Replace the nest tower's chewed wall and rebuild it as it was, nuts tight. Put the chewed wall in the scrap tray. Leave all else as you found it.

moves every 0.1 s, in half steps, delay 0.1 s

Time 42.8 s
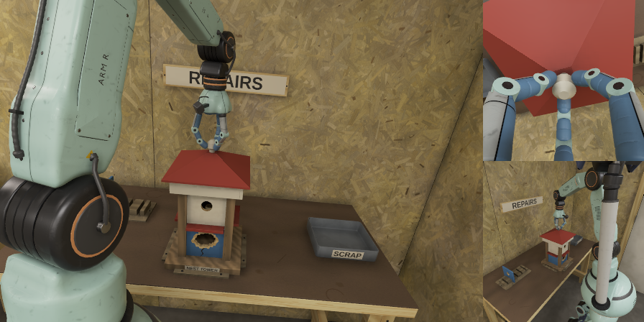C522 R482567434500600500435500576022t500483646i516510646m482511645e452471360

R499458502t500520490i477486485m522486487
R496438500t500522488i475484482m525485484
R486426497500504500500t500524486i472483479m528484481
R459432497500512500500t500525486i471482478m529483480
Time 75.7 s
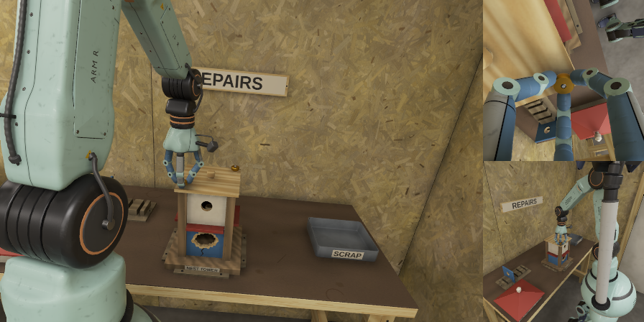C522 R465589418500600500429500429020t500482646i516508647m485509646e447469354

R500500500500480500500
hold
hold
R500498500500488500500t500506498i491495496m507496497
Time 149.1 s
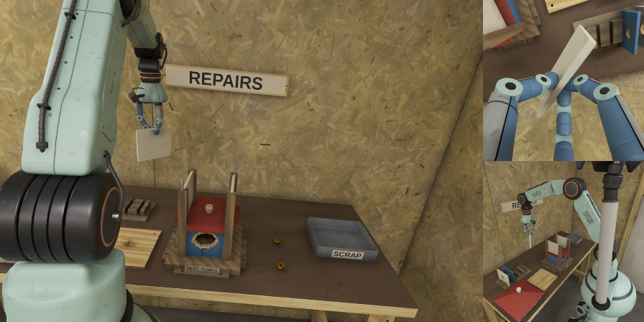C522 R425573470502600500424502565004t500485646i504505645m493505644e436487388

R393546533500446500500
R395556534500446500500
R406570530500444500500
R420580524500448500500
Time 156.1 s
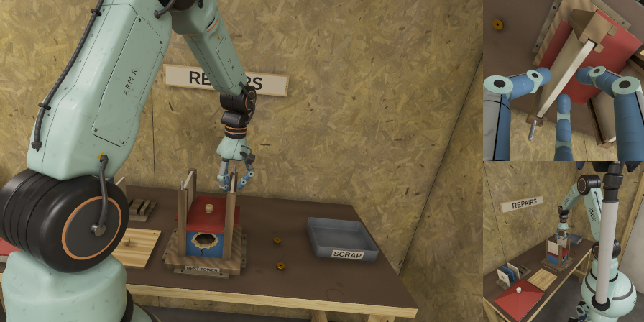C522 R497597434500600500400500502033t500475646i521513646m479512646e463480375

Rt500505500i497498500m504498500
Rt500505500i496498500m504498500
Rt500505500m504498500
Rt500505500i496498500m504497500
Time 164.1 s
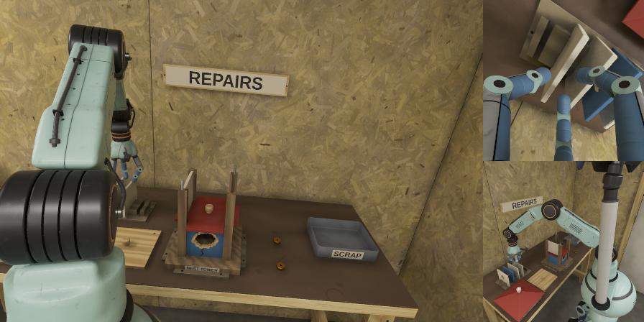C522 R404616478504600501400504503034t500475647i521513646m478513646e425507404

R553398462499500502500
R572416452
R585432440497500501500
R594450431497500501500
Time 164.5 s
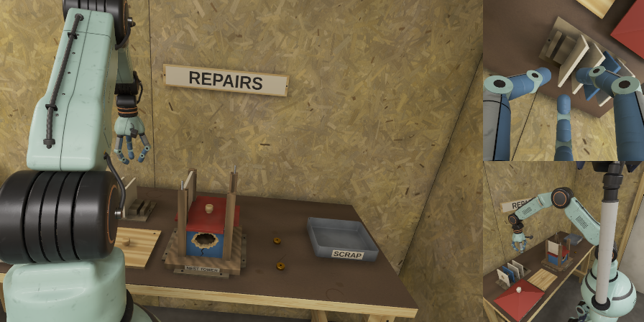C522 R417595469503600502400503503034t500475647i521513646m478513646e434490391

R599464430
R602476429497502501500
R605486426
R602494429499500502500
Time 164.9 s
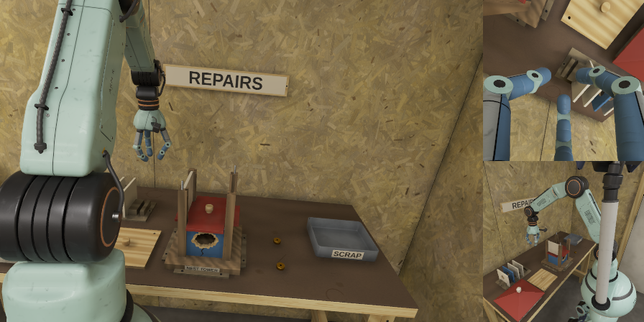C522 R438588453501600501400501503034t500475647i521513646m478513646e443479377

R603498427
R592506435
R578514444498500499500
R549526467
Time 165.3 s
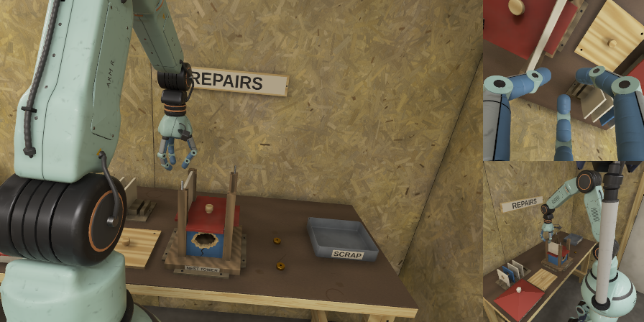C522 R462589437500600501400500503034t500475647i521513646m478513646e449474368

R520536488
R505540498
R500536500
R500520500
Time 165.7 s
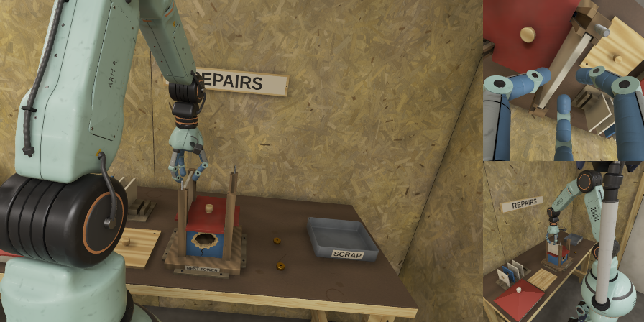C522 R464596435500600500400500503034t500475647i521513646m478513646e450476371

hold
hold
hold
Rt500505500i497498500m504497500
hold
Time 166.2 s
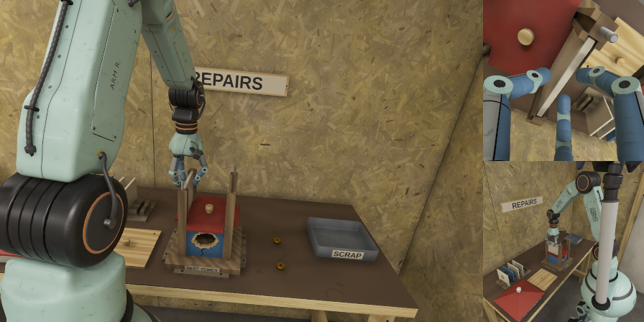C522 R464597435500600500400500503034t500475647i521513646m478513646e450476372

Rt500505500i496498500m504497500
Rt500505500i496498500m504498500
Rt500505500i496498500m504498500
Rt500505500i496498500m504498500
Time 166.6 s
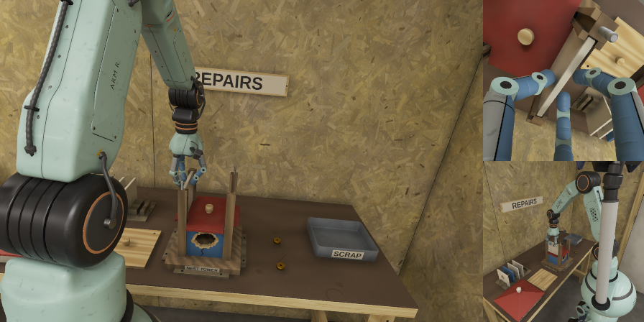C522 R464597435500600500400500503022t500482647i517510646m483509647e450476372

Rt500501500i496497500m504497500
Ri496497500m504497500
Rt500499499i496497500m505497500
Ri496498500m505498500
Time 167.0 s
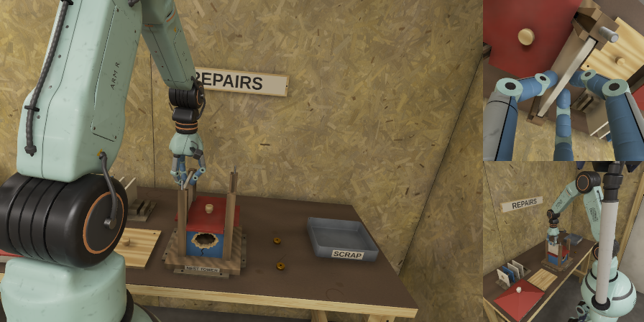C522 R464597435500600501400500503014t500483647i512507646m488507647e450476372

Ri496498500m505497500
Ri496497500m505497499
Ri496497500m501499499
Ri495497500
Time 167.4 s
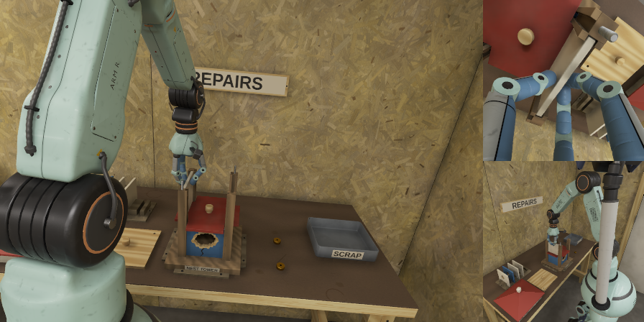C522 R464597435500600500400500503008t500482647i508505647m493505647e450476372

Rt500503499i496498498m505497498
Rt500509496i489494492m513492492
Rt500515493i483489486m520488487
Rt500516492i481489485m520488485
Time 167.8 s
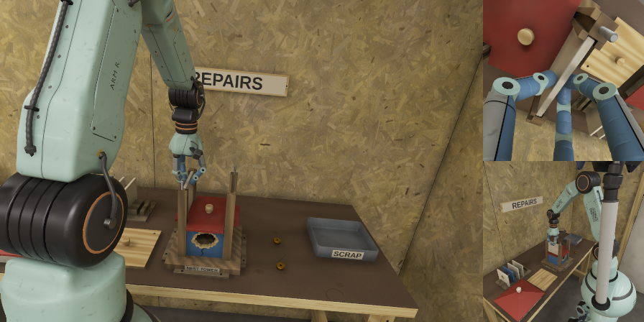C522 R464597435500600500400500503005t500483646i506504646m494504646e450476372

R500488500
R500466500m519489486
R500444500
R500424500
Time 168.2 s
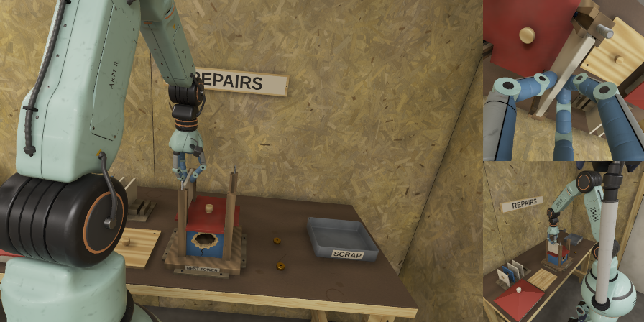C522 R464592435500600501400500503003t500483646i506503646m495503646e450474368

R500416500
R500412500
R500414500
R501418498
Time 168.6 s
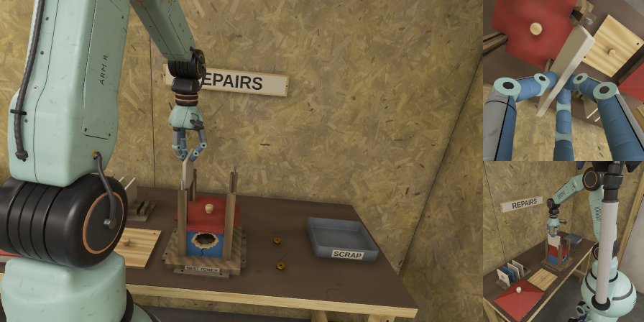C522 R464572435500600501400500503003t500483646i506503646m495503646e448471358

R493440505
R477472518
R458504539
R437528557
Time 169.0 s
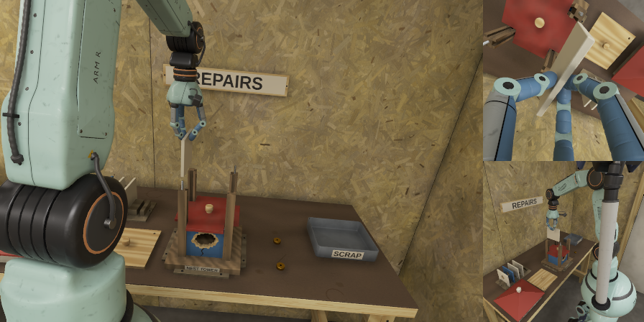C522 R461564438500600501400500503003t500483646i506503646m495503646e447471359

R421544570498500499500
R418550572
R415554573501500498500
R414558575
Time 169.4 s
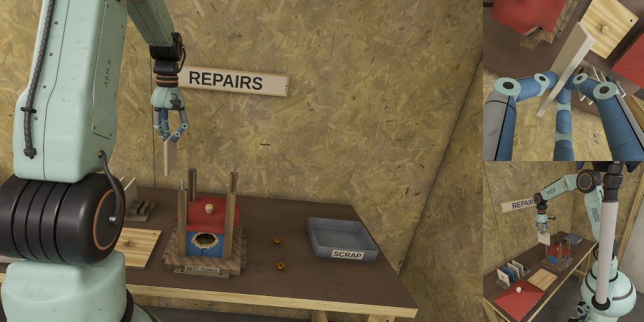C522 R444573453502600499400502503003t500483646i506503646m495503646e443478375

R415560573503500499500
R418560572
R421564570
R425570567501502498500
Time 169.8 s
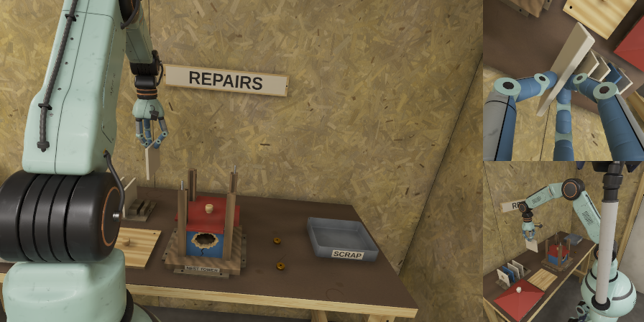C522 R426586469503600500400503503003t500483646i506503646m495503646e436491392

R439570554
R459568535
R481564519
R495564506
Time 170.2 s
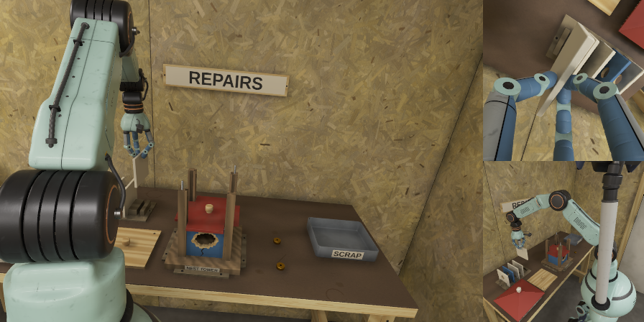C522 R414601479504600499400504504003t500483646i506503646m495503646e430503403

R500566500
R500566500
R500560500
R500552500
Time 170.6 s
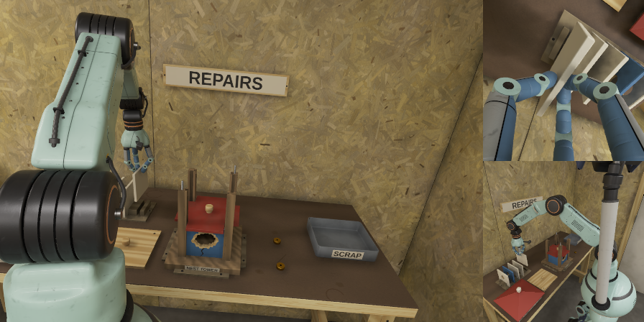C522 R414616479504600500400504504003t500483646i506503646m495503646e429509407

R500536500
R500514500
hold
hold
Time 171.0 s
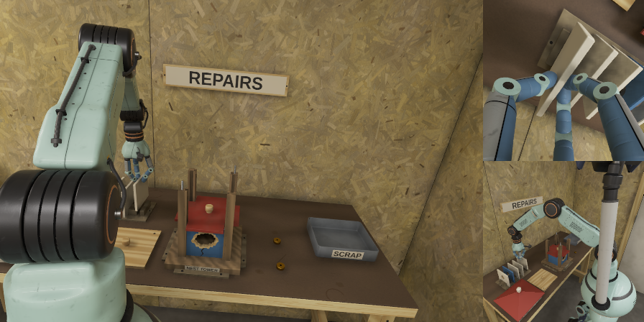C522 R414622479504600500400504504003t500483646i506503646m495503646e428511408

hold
R500506500504500502500
R500512500
R500514500502500501500
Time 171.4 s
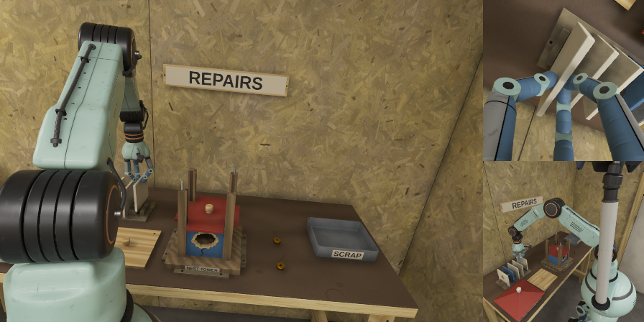C522 R414623479503600501400503504003t500483646i506503646m495503646e429511408

R500516500
R500520500
R500522500
R500522500
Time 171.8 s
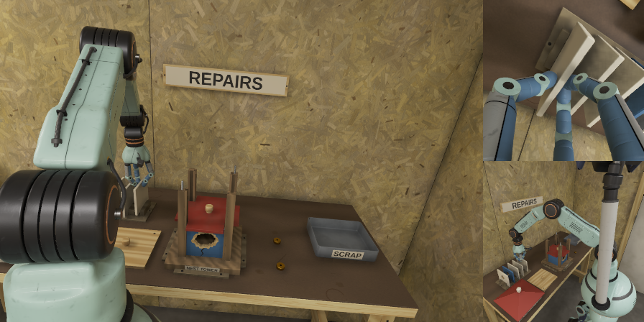C522 R414627479503600502400503504003t500483646i506503646m495503646e428514409

R500518500
R500510500
hold
hold
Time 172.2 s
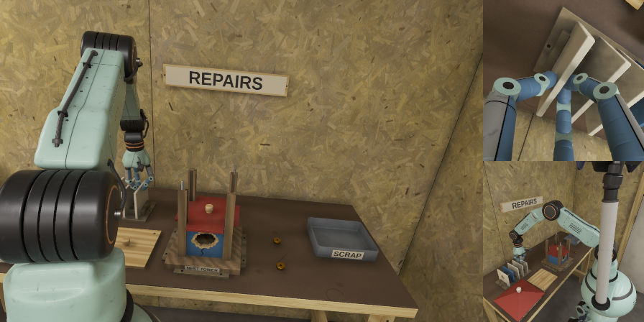C522 R414630479503600502400503504004t500483646i506503646m495503646e428515410

Rt500508497i490494494m510494494
Rt500501500i499500500m501500500
Rt500498500i502501500m498501500
Rt500496500i503502500m497502500
Rt500490500i513507500m487507500
Rt500487500i514508500m485508500
Rt500493500
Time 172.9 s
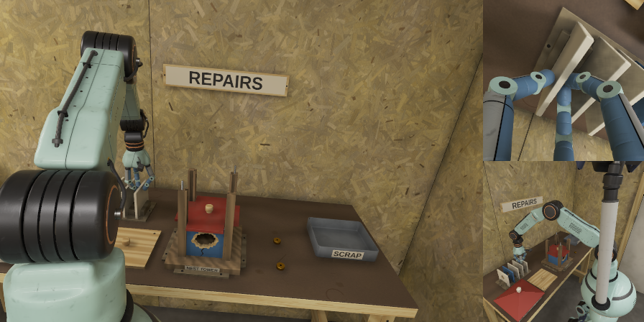C522 R414630479503600502400503504026t500473647i516509646m485509646e428515410

Rt500501500
hold
hold
R500490500
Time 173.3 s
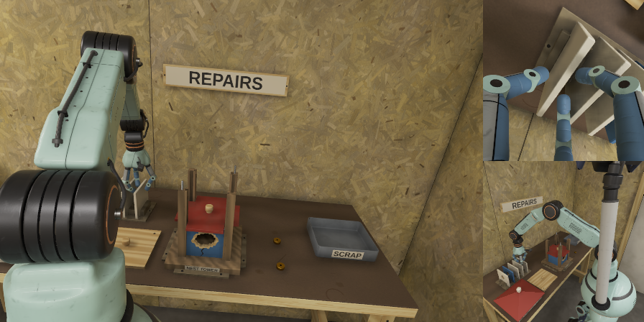C522 R414630479503600502400503504035t500473646i522513646m478513646e428515410

R500468500i501500500
R504440497500502500500
R510412494499506502500
R523398485499512502500
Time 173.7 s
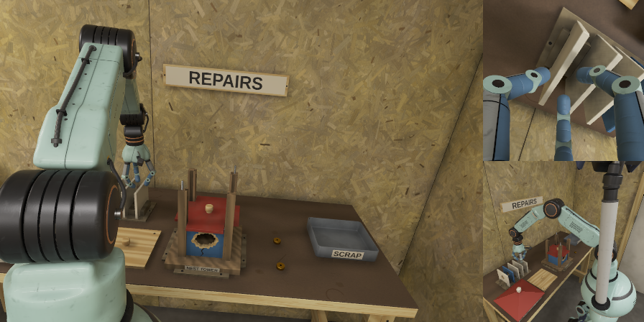C522 R414620479503600502400503505036t500474646i522513646m478513646e430508406

R541394474500516500500
R558406462499518502500
R572420452499520502500
R586438443499520502500
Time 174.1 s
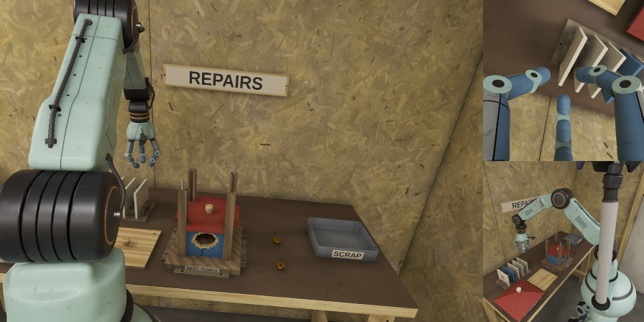C522 R424599472501600502402501518036t500474646i523513646m478513646e437492394

R592454439498518499500
R596464437498518499500
R598474436497520501500
R600482437497520501500
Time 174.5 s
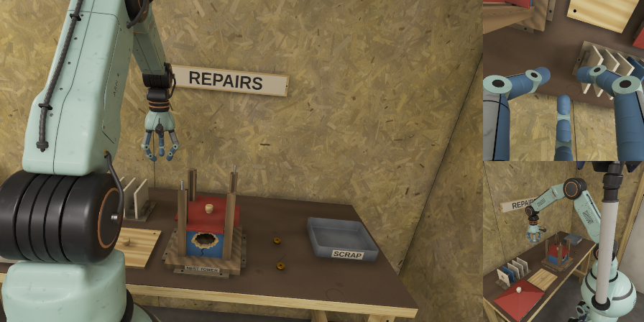C522 R445589459501600502405500532036t500474646i523513646m478513646e445481381

R600488437498518499500
R602492433498518499500
R600496432498518499500
R592502439498516499500
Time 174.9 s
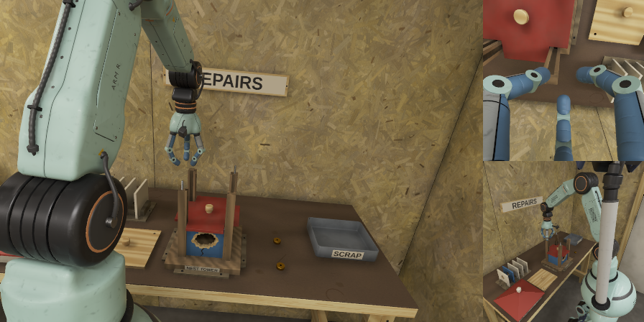C522 R467586444500600501411500545036t500474646i523513646m478513646e451476371

R580510449498512499500
R556524466498508499500
R529542483
R509562496
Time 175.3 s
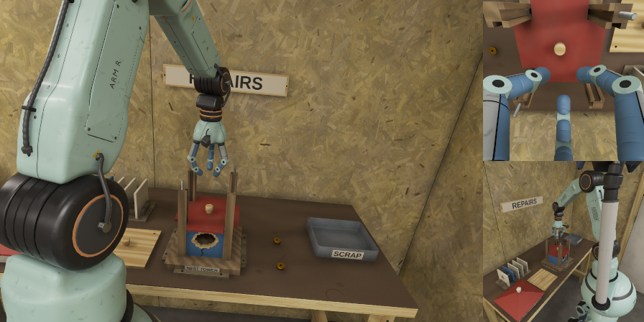C522 R482590434500600501415500553036t500474646i523513646m478513646e456476370

R500578500
R499586502
R499586502
R500576500
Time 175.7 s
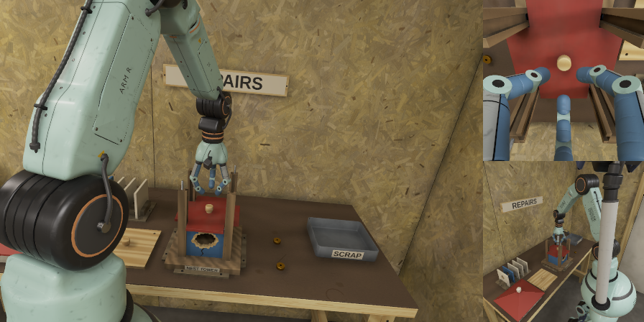C522 R482607434500600500415500553036t500474646i523513646m478513646e459483380

R500560500
R500538500
hold
R498502499
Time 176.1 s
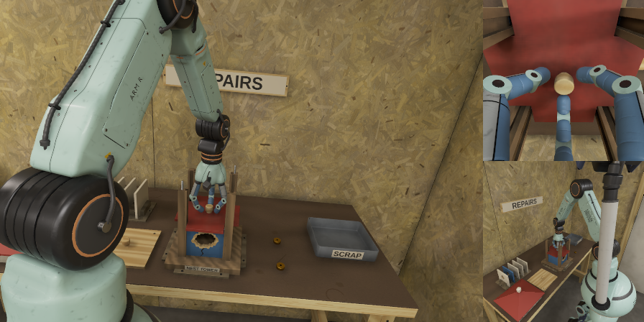C522 R482618434500600500415500553036t500474646i523513646m478513646e461487385

hold
hold
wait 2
Rt500505500i496498500m504498500
hold
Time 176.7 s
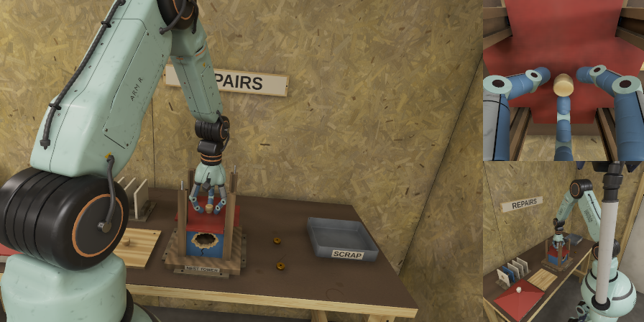C522 R482618434500600500415500553034t500475647i522512646m479512646e461487385

Rt500505500i496498500
Rt500505500i496498500m504498500
Rt500505500i496498500m504498500
Rt500505500i496498500m504498500
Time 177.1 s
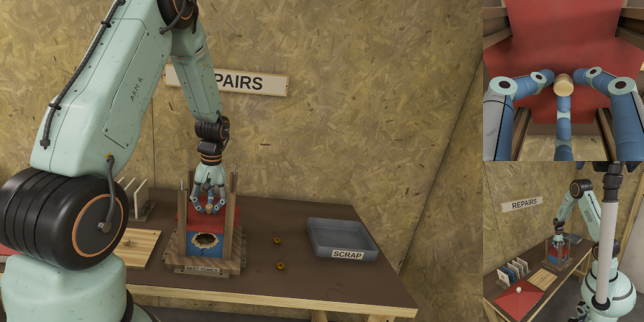C522 R482618434500600500415500553024t500481647i518510647m483510646e461487385

Rt500499500i496498500m504497500
Rt500503498i496497498m504497498
Rt500510495i488493493m511493493
Rt500516492i482490488m518490488
R500490500t500517492i481490488m519489488
R500470500
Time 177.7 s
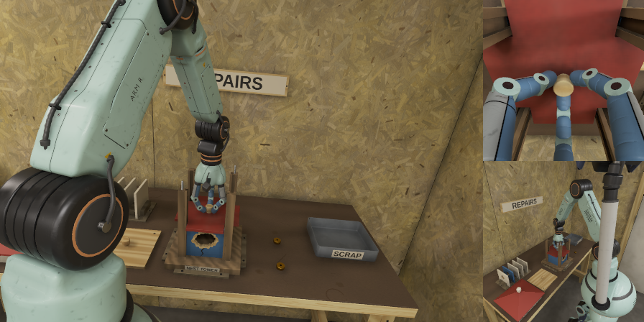C522 R482618434500600500415500553018t500483646i515508646m485509646e461486385

R501450498
R501438498i482489489m518489489
R500436500
R500434500
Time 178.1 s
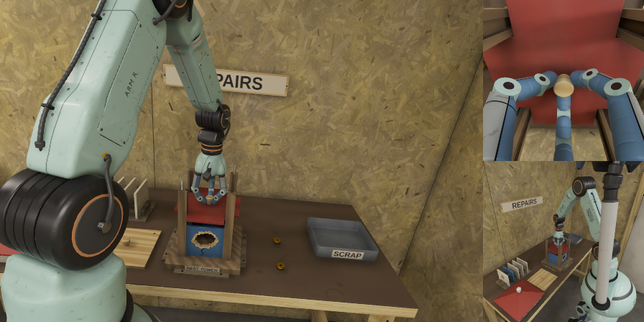C522 R482605434500600500415500552018t500483646i515508646m485509646e458481377

R500434500
R500434500
R500436500
R500436500
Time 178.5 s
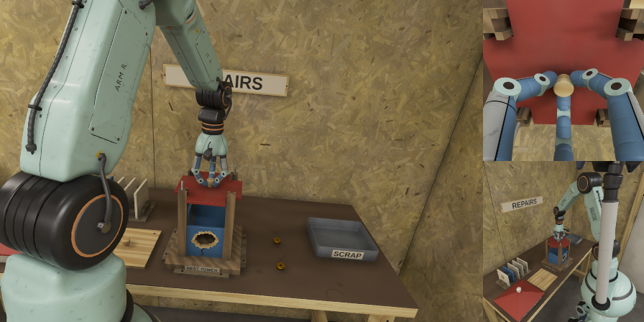C522 R482592434500600500415500552018t500483646i515508646m485509646e455476369

R498440508
R494444520
R486452545
R476458578
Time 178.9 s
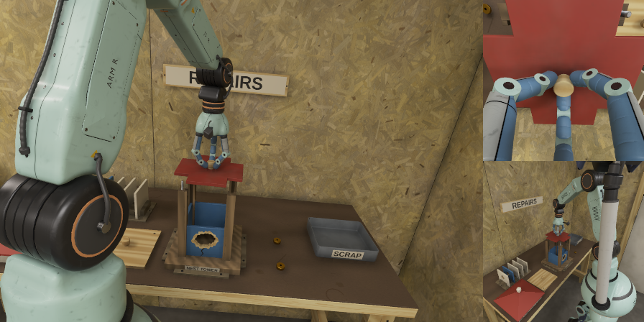C522 R481579437500600500415500553018t500483646i515508646m485509646e454474367

R468466602
R462476613
R462494613
R466512611
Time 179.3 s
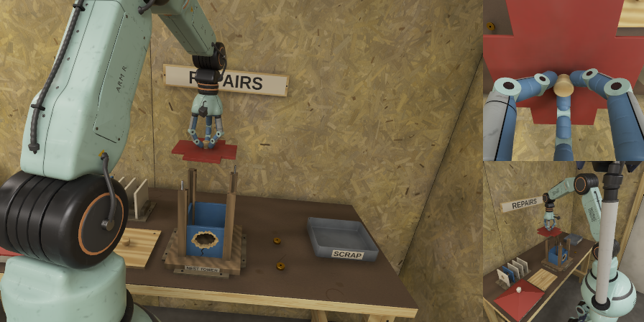C522 R474573460501600500415501552018t500483646i515508646m485509646e454483383

R468534605
R469560599
R472582585
R480598566
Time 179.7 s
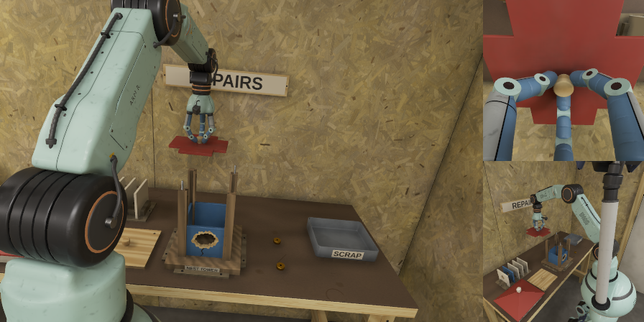C522 R467582482501600499415501552018t500483646i515508646m485509646e453500401

R485608551
R489614539
R492618529
R493622521502500501500
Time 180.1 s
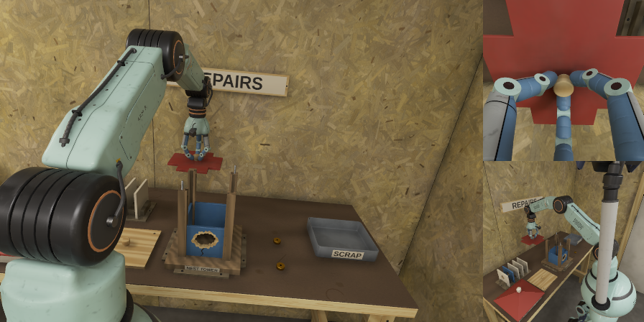C522 R463606493500600499415501552018t500483646i515508646m485509646e453518412

R497620514
R497624510502500501500
R499614506
R501598503
